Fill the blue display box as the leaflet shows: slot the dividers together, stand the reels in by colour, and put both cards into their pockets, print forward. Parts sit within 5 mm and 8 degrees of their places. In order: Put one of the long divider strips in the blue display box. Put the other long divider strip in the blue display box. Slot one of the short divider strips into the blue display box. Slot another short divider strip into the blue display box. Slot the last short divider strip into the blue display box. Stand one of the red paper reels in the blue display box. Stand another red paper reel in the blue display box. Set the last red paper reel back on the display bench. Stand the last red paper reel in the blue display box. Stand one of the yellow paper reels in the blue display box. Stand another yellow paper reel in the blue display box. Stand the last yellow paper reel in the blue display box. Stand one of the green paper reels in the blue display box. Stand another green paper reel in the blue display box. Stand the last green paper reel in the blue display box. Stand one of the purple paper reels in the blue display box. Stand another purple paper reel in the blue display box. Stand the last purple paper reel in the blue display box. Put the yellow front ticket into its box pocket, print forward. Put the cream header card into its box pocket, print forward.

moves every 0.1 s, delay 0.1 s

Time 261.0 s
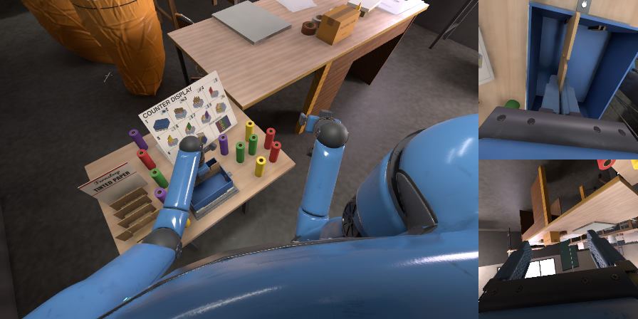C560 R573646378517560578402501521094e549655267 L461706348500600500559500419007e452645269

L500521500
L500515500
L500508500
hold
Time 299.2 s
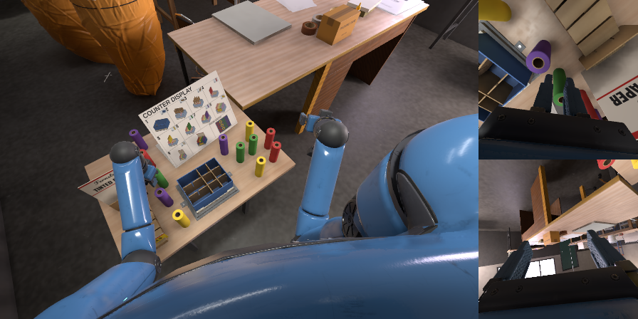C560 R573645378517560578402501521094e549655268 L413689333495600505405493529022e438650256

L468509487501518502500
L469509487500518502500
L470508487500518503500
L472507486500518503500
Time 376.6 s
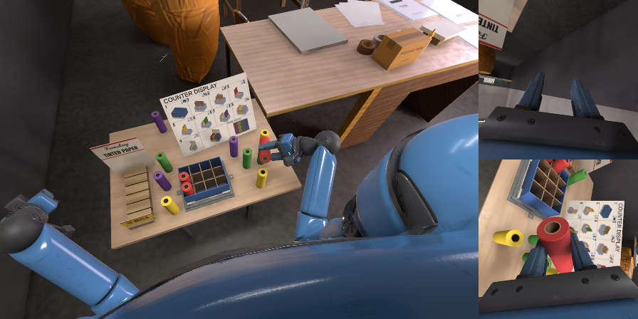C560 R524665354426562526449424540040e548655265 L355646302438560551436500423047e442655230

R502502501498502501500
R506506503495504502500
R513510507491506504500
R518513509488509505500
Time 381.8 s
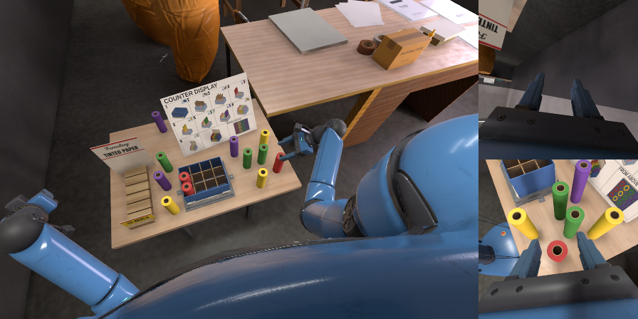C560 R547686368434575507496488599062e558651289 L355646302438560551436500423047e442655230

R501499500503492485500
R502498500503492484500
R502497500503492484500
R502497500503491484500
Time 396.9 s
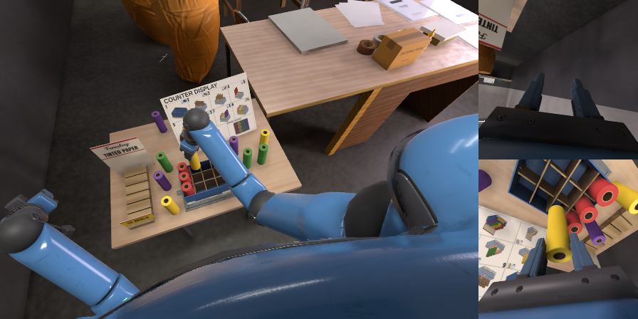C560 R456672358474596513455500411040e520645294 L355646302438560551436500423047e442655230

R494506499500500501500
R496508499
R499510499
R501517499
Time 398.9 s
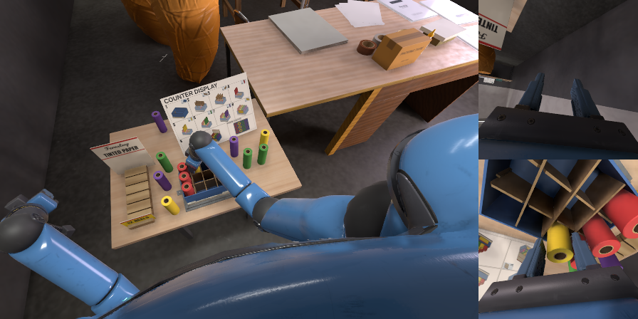C560 R455697358473595513455500411046e523648290 L355646302438560551436500423047e442655230

R500480500
R500481500500500500517
R501482501
R504482503
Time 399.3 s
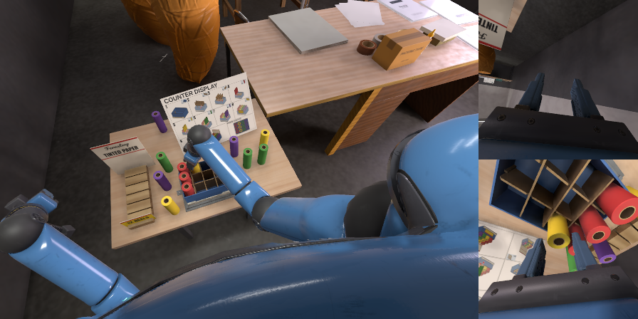C560 R455689358473595513455500411046e523647291 L355646302438560551436500423047e442655230

R517483510
R530486518
R538494522
R543501524
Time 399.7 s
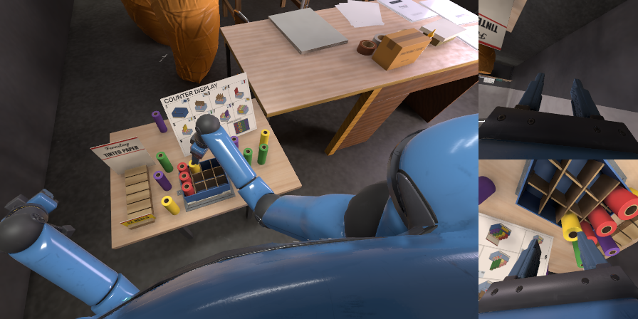C560 R464682363473595513455500411063e525647293 L355646302438560551436500423047e443655230

R545502524499500499500
R544499524
R543497525
R544498525
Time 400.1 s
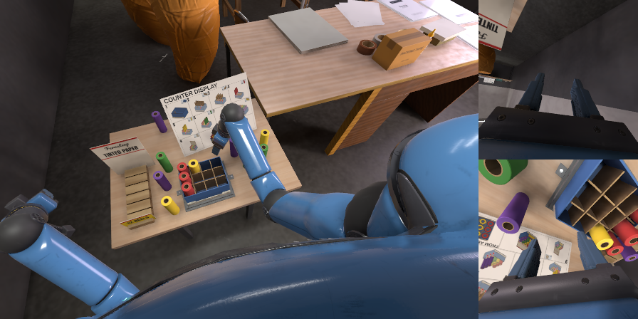C560 R484682374473596512455499411063e531647296 L355646302438560551436500423047e442655230

R545499525
R545500524
R545501523
R545501523
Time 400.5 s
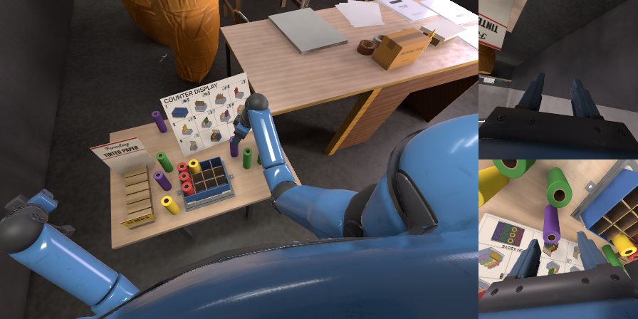C560 R504682385473596512455499411063e538646302 L355646302438560551436500423047e443655230

R545499523501501499500
R544498523
R542500523
R539503520
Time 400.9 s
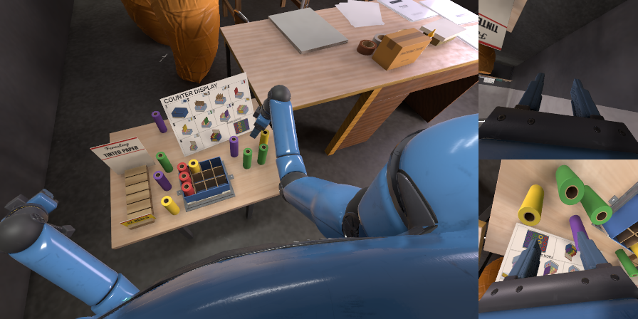C560 R524682395474596513455500411063e544643308 L355646302438560551436500423047e442655230

R527508513
R513511506
R504508501
hold
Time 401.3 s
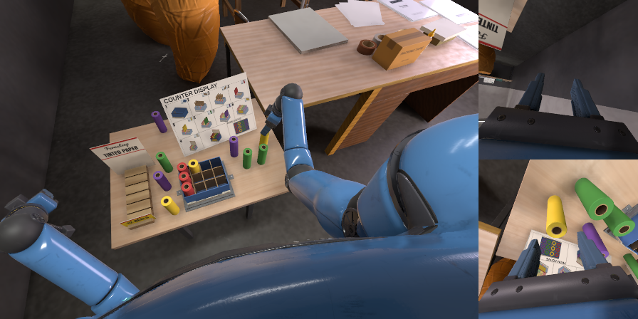C560 R534686400474596513455500411063e548640313 L355646302438560551436500423047e442655230

hold
hold
R501506500
R501514500
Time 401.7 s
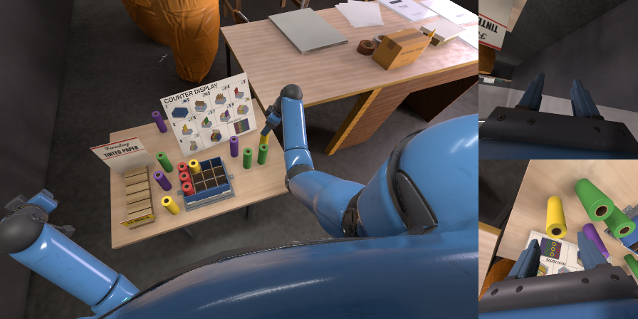C560 R534686400474596513455500411063e549640313 L355646302438560551436500423047e443655230

R501522500
R502527500
R502524500
R501517500
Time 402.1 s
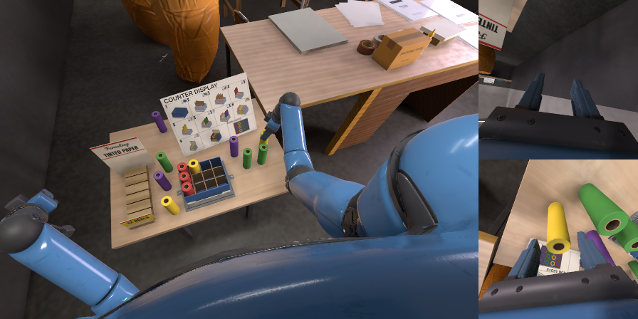C560 R535697400474596513455500411063e549641312 L355646302438560551436500423047e442655230

R500508500
R500502499
hold
R500499500500500500460
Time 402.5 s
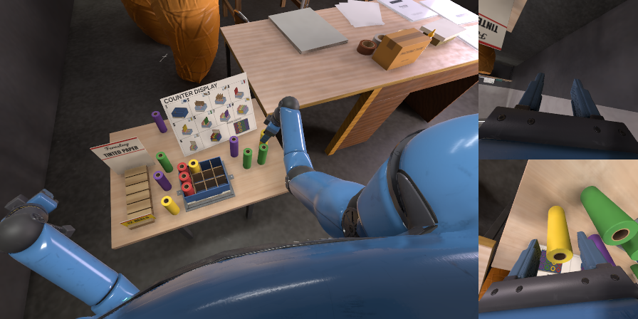C560 R535700400474596513455500411063e549641312 L355646302438560551436500423047e442655230

R500499500500499500460
R500500500500499500460
hold
R500499500500501500460
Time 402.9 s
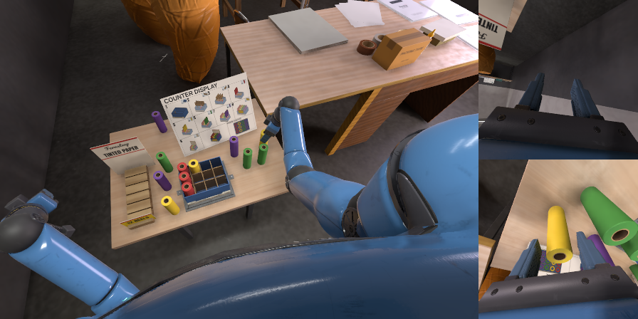C560 R535700400474596513455500411054e549641312 L355646302438560551436500423047e442655230

R500499500500501500460
R500500499500500500490
R500499500500500500490
R500498500500500500490
R500491500
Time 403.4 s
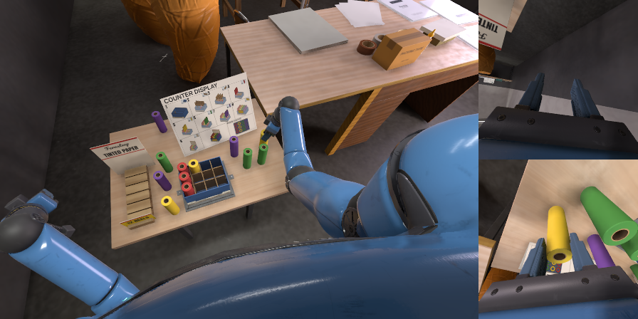C560 R535700400474596513455500411040e549641312 L355646302438560551436500423047e442655230

R499480499
R495466497500499501500
R489455495499497501500
R478454490497494502500
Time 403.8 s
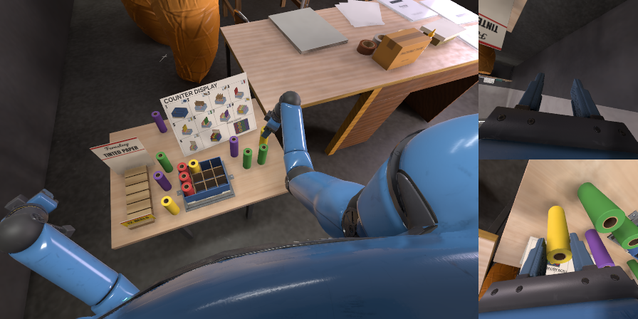C560 R534691399474596513455500411040e548641312 L355646302438560551436500423047e442655230

R468458486496492503500
R464460484496492503500
R463462483497493503500
R459470479499495502500
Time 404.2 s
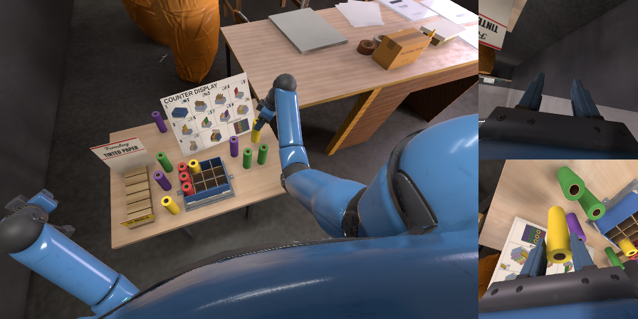C560 R521672394470595506464495407040e545639314 L355646302438560551436500423047e442655230

R457480474500498500500
R456490469500500499500
R456497466500502498500
R458502465500503498500
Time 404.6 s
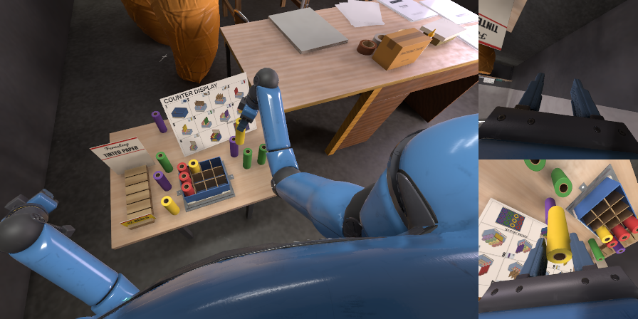C560 R503663383469595505468494405040e537641310 L355646302438560551436500423047e442655230

R461504464500503498500
R462504462500504498500
R463503461501504499500
R464502460502504500500
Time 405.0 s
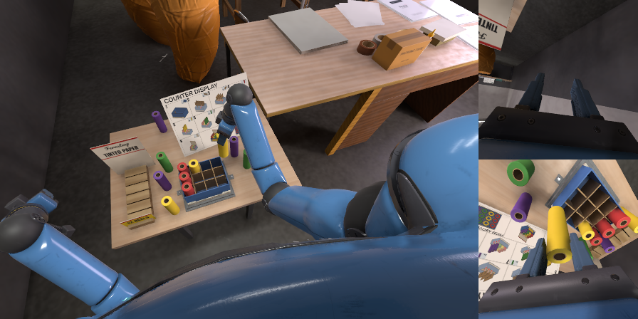C560 R485664367474596507462496407040e531646300 L355646302438560551436500423047e443655230

R464502460502504500500
R464506463502503500500
R465512469502503501500
R475515481
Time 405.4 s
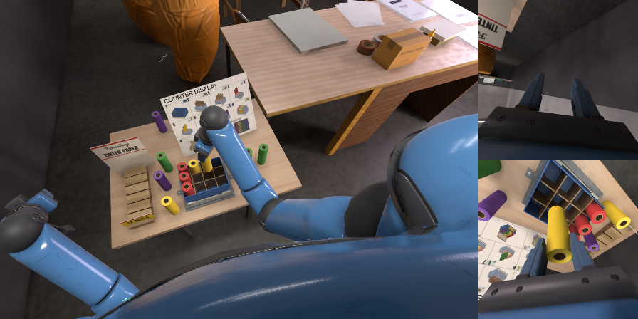C560 R468666350475596512457500410040e527649289 L355646302438560551436500423047e442655230

R486515493500501501500
R494509499
hold
R501500500
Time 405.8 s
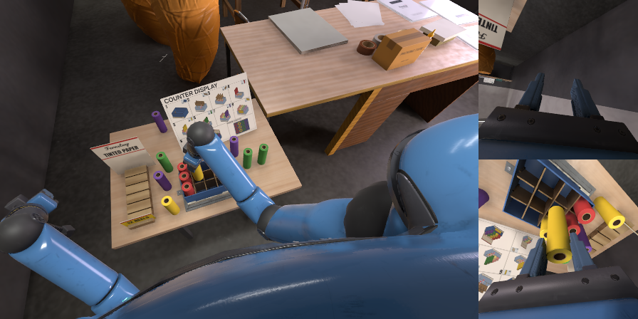C560 R460672345474596513455500411040e526650285 L355646302438560551436500423047e443655230

hold
R500500500
R497503502
R494506504
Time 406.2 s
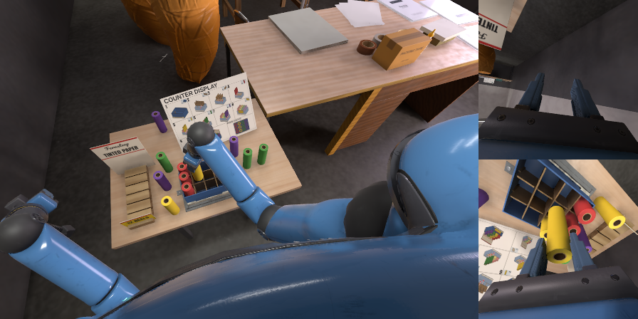C560 R460672345474596513455500411040e526650285 L355646302438560551436500423047e442655230

R495507503
R498509501
R500517499500500501500
R501526499
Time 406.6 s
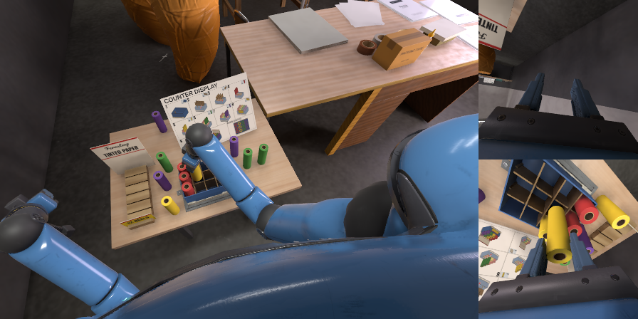C560 R459676346474596513455500411040e526650285 L355646302438560551436500423047e443655230

R501534500
R501539500
R501535500
R500525500
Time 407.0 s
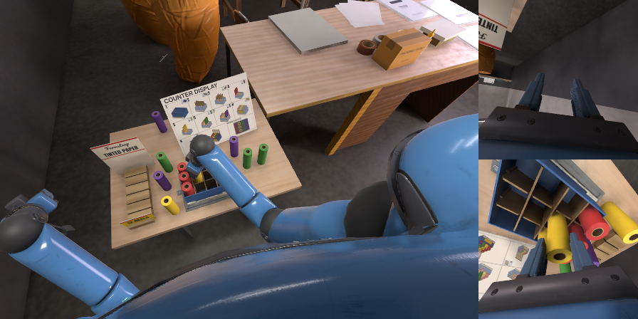C560 R458691346473596513455499411040e529651283 L355646302438560551436500423047e442655230

R500512500
R500503499
hold
hold
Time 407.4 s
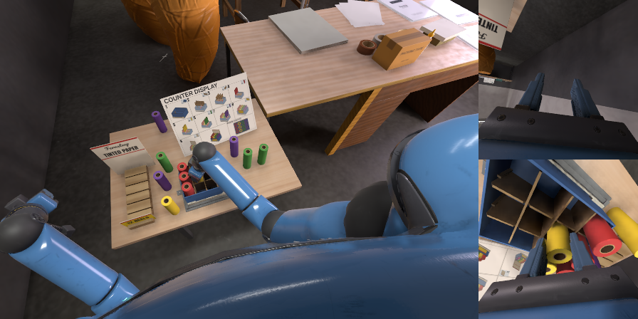C560 R459698346473595513455500411040e530651282 L355646302438560551436500423047e443655230

R500500500499500500510
R500500500499500500506
hold
hold
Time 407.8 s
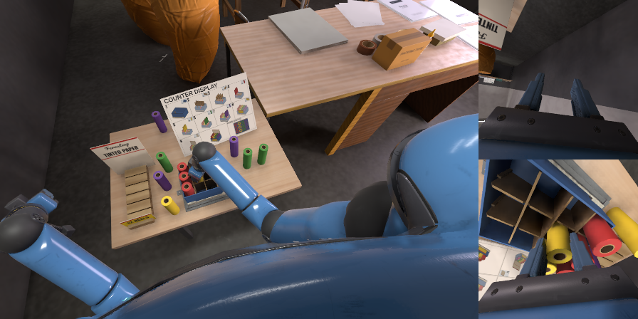C560 R458698346473596513455499411040e529651282 L355646302438560551436500423047e442655230

hold
hold
R500498500
R500491500
R500484500
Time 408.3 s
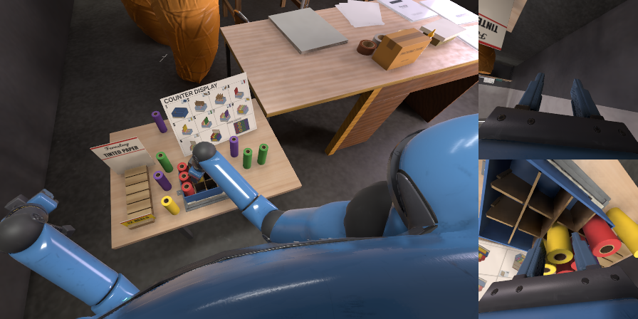C560 R459697346473596513455499411046e529651282 L355646302438560551436500423047e442655230

R500481500
R500481500
R500483500
R498484498500500500517
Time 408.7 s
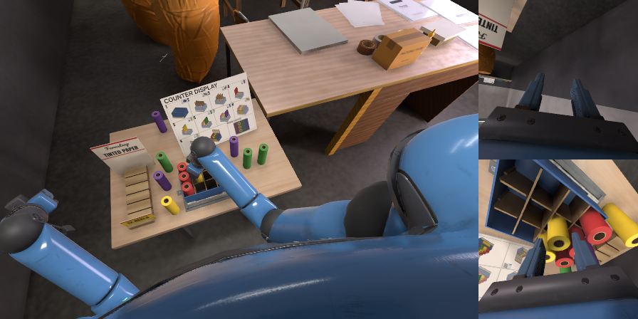C560 R459690346473596513455499411046e529651283 L355646302438560551436500423047e442655230

R490485489501500501500
R481487479502500502500
R474491471502500503500
R470495466502500503500
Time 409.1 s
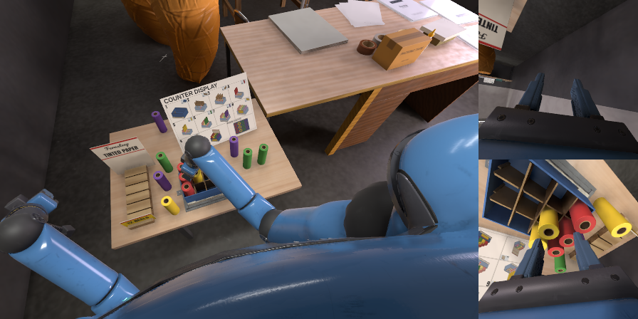C560 R454683341472595514455500411059e527651281 L355646302438560551436500423047e442655230

R469499464501500504500
R469501464501499504500
R471502466502499504500
R474503470502500504500
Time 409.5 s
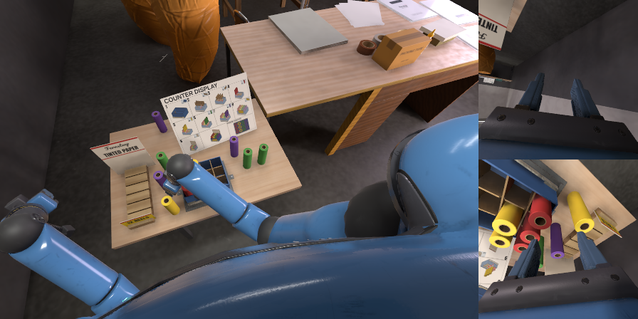C560 R440682326467593517455500411063e525651277 L355646302438560551436500423047e443655231

R484508481
R494511492
R499507499
hold
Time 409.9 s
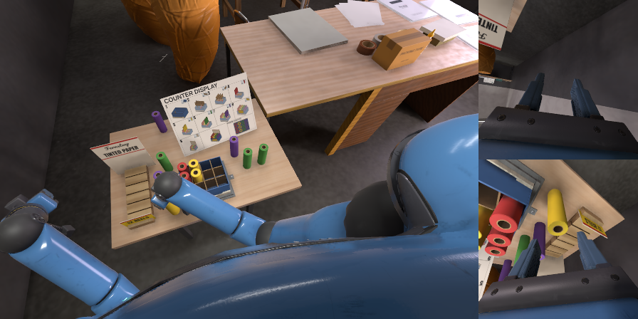C560 R433686317464591519455500411063e524651274 L355646302438560551436500423047e443655231

R500500500
R500500500
R500501500
R500506500
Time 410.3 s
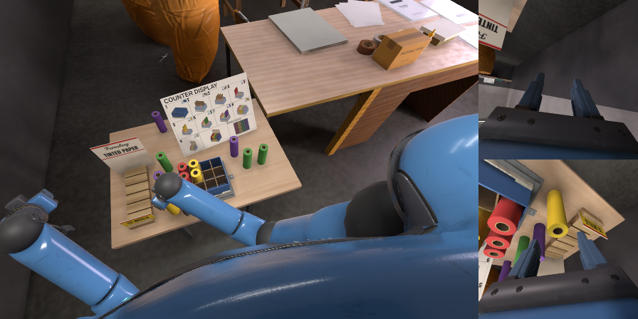C560 R432686317464591518455500411063e524651274 L355646302438560551436500423047e442655230

R500513500
R500522500
R499527500
R499524500
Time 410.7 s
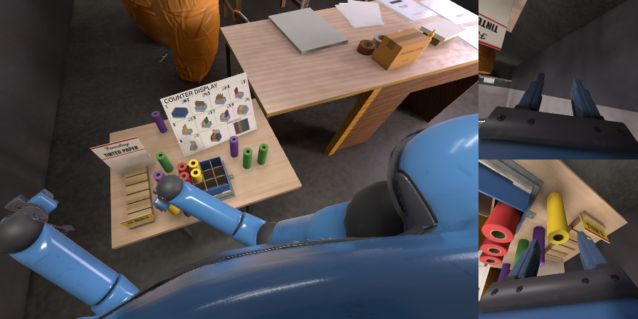C560 R432692317464591518455500411063e525652274 L355646302438560551436500423047e443655230

R500516500
R500508499
hold
hold
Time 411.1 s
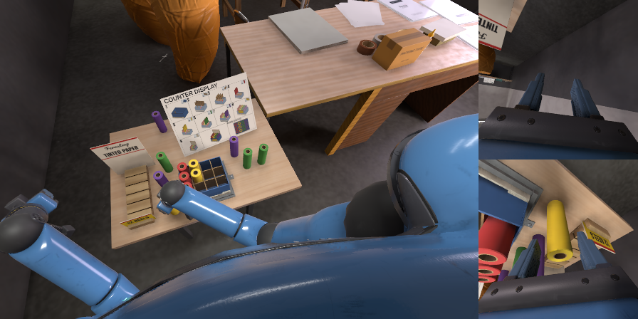C560 R432700317464591518455500411063e526652273 L355646302438560551436500423047e443655230

R500499500500500500460
R500499500500500500460
R500500500500500500460
hold
R500500500500500500460
